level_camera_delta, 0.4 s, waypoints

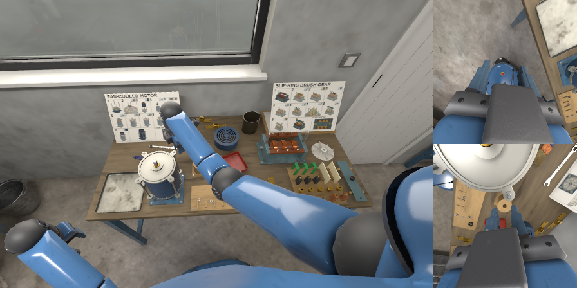R -164 679 494, -3 100 4, -59 -5 81, 26. L -497 730 124, -14 99 10, 58 0 81, 58. Base. Head -13 53. Camera 953, 0 80 60, 100 0 0

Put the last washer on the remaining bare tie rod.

R580536478496568500503 L501499500500500500500 B500500500 E501500
